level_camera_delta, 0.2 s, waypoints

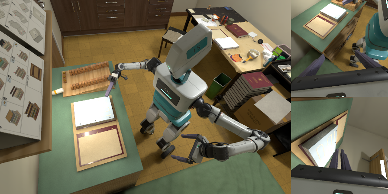R -181 1014 736, -29 29 -91, 12 -93 -34, 10. L 297 893 316, -47 80 36, 50 -10 86, 128. Base. Camera 1151, 9 80 59, 99 -12 0

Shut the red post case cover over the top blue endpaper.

R500500500500499499494 L500500500500500500500 B500500500
